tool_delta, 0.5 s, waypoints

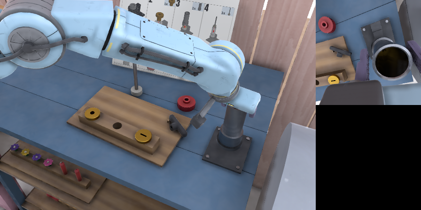R 165 506 534, 27 87 41, 84 -1 -55, 60. Camera 1483, -1 69 72, 100 1 0

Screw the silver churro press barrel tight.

R487506493528501453460
